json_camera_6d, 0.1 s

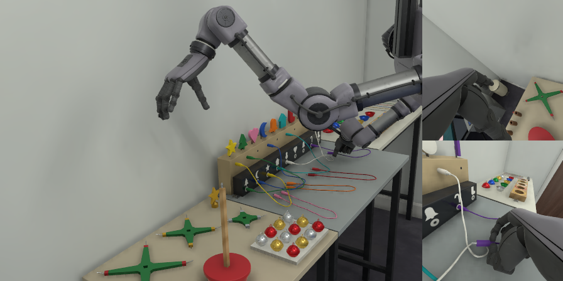R 547 66 2039, -32 80 51, 53 -29 79, 0, tips 15 37 107, 21 52 109, 5 43 67, -11 40 60, -27 38 54. L -67 -77 1145, 11 96 25, 90 -21 39, 96, tips 15 12 123, 26 -105 124, 5 -106 125, -16 -106 122, -40 -102 103. Base. Camera 806, -6 -94 -34
{"right": {"position": [0.547, 0.066, 2.039], "rotation": [-0.785, -0.522, 0.335, 0.533, -0.292, 0.794], "gripper": 0.000, "thumb": [0.015, 0.037, 0.107], "index": [0.021, 0.052, 0.109], "middle": [0.005, 0.043, 0.067], "ring": [-0.011, 0.040, 0.060], "little": [-0.027, 0.038, 0.054]}, "left": {"position": [-0.067, -0.077, 1.145], "rotation": [-0.431, -0.177, 0.885, 0.895, -0.207, 0.395], "gripper": 0.096, "thumb": [0.015, 0.012, 0.123], "index": [0.026, -0.105, 0.124], "middle": [0.005, -0.106, 0.125], "ring": [-0.016, -0.106, 0.122], "little": [-0.040, -0.102, 0.103]}, "base": [0.000, 0.000, 0.000]}

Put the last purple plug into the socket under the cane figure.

{"right": {"position": [0.545, 0.038, 2.038], "rotation": [-0.735, -0.517, 0.440, 0.627, -0.269, 0.731], "gripper": 0.000, "thumb": [0.017, 0.043, 0.105], "index": [0.021, 0.046, 0.106], "middle": [0.005, 0.043, 0.064], "ring": [-0.011, 0.041, 0.057], "little": [-0.027, 0.039, 0.053]}, "left": {"position": [-0.067, -0.077, 1.145], "rotation": [-0.431, -0.177, 0.885, 0.895, -0.207, 0.395], "gripper": 0.096, "thumb": [0.015, 0.012, 0.123], "index": [0.026, -0.105, 0.124], "middle": [0.005, -0.106, 0.125], "ring": [-0.016, -0.106, 0.122], "little": [-0.040, -0.102, 0.103]}, "base": [0.000, 0.000, 0.000]}
